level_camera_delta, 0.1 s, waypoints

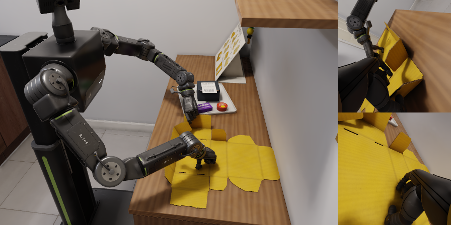R 129 803 794, 2 100 -1, 78 0 63, 21, tips 11 16 89, 14 62 89, 5 36 61, -8 34 54, -18 33 49. L 92 752 1038, 28 96 -5, 9 2 100, 28, tips 13 -11 91, 13 -68 91, 5 -36 62, -8 -34 56, -18 -33 50. Base. Camera 801, -1 56 83, 100 2 0

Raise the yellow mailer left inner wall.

R499517500501500500503t503497501i500502502m500500500r500500498l500500500 L501502500501502500500t500500500i499500500m500500500r500501500l500500500 B500499500
